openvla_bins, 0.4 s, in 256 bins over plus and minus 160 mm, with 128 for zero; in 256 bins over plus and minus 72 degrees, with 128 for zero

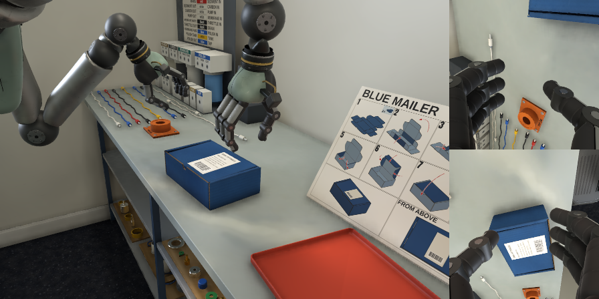R 45 -28 750, -9 85 51, -90 14 -40, 59, tips 0 -39 145, 23 38 147, 0 38 146, -23 38 147. L -150 -149 1049, 46 64 62, -68 70 -22, 44, tips 0 32 145, 23 -30 147, 0 -30 147, -23 -31 146. Base. Camera 1265, 0 -92 -39

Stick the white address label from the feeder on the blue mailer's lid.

129 128 128 128 128 128 122 128 128 128 128 128 128 128 128 128 128 128 128 128 128 129 128 128 128 90 128 128 128 128 128 128 128 128 128 128 128 128 128 128 128
